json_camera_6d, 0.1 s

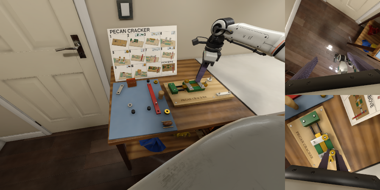R 326 -97 621, 0 70 72, 39 -66 64, 24. L -440 181 170, 0 69 72, 66 -54 52, 128. Base. Head -29 46. Camera 439, 0 -70 -72
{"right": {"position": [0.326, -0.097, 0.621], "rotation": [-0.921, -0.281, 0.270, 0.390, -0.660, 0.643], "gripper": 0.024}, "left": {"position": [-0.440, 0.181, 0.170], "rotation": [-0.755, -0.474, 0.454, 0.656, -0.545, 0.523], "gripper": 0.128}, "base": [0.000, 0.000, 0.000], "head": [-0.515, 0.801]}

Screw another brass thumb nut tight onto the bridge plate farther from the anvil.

{"right": {"position": [0.326, -0.097, 0.621], "rotation": [-0.914, -0.292, 0.281, 0.405, -0.655, 0.638], "gripper": 0.039}, "left": {"position": [-0.441, 0.182, 0.171], "rotation": [-0.755, -0.473, 0.454, 0.656, -0.545, 0.523], "gripper": 0.128}, "base": [0.000, 0.000, 0.000], "head": [-0.514, 0.801]}
